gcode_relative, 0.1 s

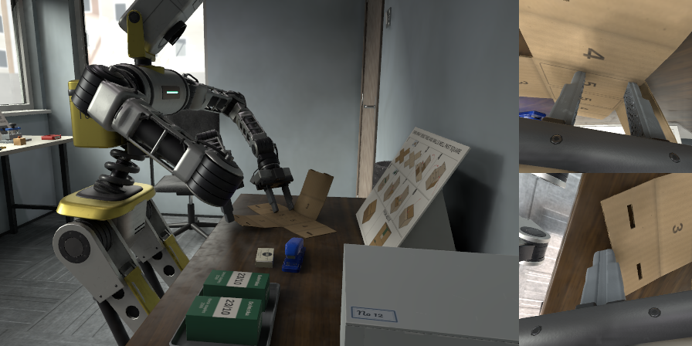R 249 25 31, 20 15 -97, 77 59 25, 0. L 376 191 17, 37 -47 -80, 79 61 0, 44. Base. Camera 496 -993 363, -16 97 -20, 99 16 0

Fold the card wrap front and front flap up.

T1 G91 G1 X-1.2 Y-0.8 Z-4.7 A-1.7 B2.6 C0.0 S0.3
T2 G91 G1 X0.0 Y0.0 Z0.0 A0.0 B0.0 C0.0 S43.7
